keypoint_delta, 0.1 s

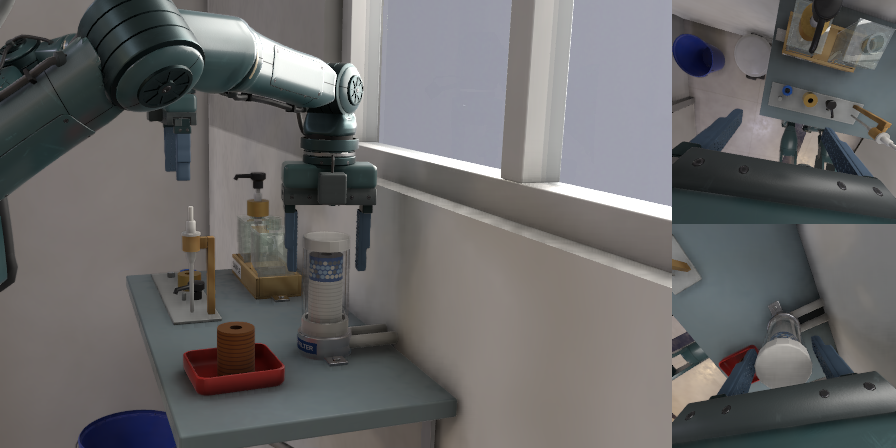R -7 220 905, 0 100 0, 99 0 14, 74. L -256 149 1222, 0 100 0, 35 0 -94, 110. Base. Camera 338, 0 19 98, 100 -2 0

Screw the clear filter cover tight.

R500499501494499498503500498 L500500500 B500500500
